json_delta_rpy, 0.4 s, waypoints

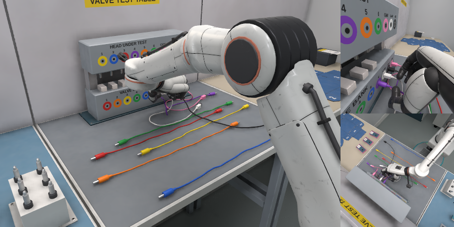R 858 -130 916, 56 -16 -81, 12 -95 28, 10, tips 24 45 155, 25 89 157, 9 62 105, -14 57 94, -30 55 85. Base. Camera 36 313 1312, 77 -45 -45, -49 -87 1

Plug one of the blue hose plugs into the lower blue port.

{"arm": {"position": {"x": -65.1, "y": 3.9, "z": 38.8}, "rotation": {"roll": 3.4, "pitch": 4.9, "yaw": 6.3}, "thumb": {"thumb_x": 0.3, "thumb_y": 0.5, "thumb_z": 0.2}, "index": {"index_x": -0.1, "index_y": -0.4, "index_z": -0.3}, "middle": {"middle_x": -0.1, "middle_y": 0.0, "middle_z": -0.3}, "ring": {"ring_x": -0.1, "ring_y": 0.1, "ring_z": 0.1}, "little": {"little_x": 0.4, "little_y": -0.1, "little_z": -0.2}}, "base": {"forward": -0.2, "left": -0.1, "turn_left": 0.0}}
